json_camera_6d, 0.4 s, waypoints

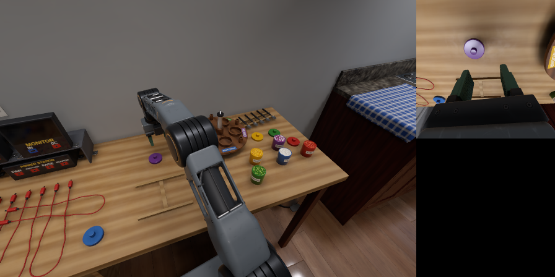R -207 2 809, 0 75 66, 89 -30 34, 54. Base. Camera 660, 0 -75 -66
{"arm": {"position": [-0.207, 0.002, 0.809], "rotation": [-0.455, -0.584, 0.672, 0.890, -0.300, 0.343], "gripper": 0.054}, "base": [0.000, 0.000, 0.000]}

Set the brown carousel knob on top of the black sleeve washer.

{"arm": {"position": [-0.208, 0.002, 0.808], "rotation": [-0.456, -0.585, 0.671, 0.890, -0.300, 0.343], "gripper": 0.054}, "base": [-0.103, -0.010, 0.203]}
